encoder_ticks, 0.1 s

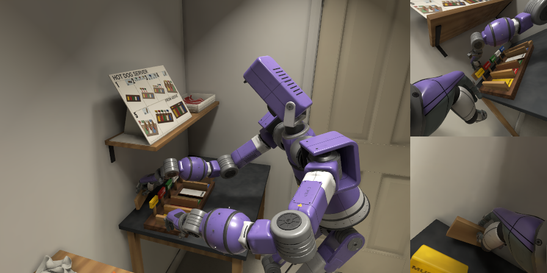R joints 71 11 -25 68 -10 -72 49, 708 -217 93, 19 -10 -98, 86 -47 21, 0, tips 17 58 115, 23 83 126, 5 41 64, -10 38 58. L joints 101 53 -94 96 116 -24 -43, 553 100 127, 16 -30 -94, -46 82 -35, 28, tips 14 -25 125, 21 -68 125, 4 -68 125, -13 -69 122. Torso joints 425. Base. Camera 523 907 792, -9 -94 -34, -99 11 -2
2858,2176,1762,2822,1933,1231,2601,0,17,58,115,23,83,126,5,41,64,-10,38,58,3201,2656,984,3142,3367,1778,1555,28,14,-25,125,21,-68,125,4,-68,125,-13,-69,122,425,0,0,2048

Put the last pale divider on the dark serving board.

2843,2189,1739,2883,1900,1199,2636,0,18,63,112,23,77,126,5,40,64,-10,38,58,3202,2657,984,3143,3367,1778,1556,28,14,-25,125,21,-68,125,4,-68,125,-13,-69,122,425,0,0,2048
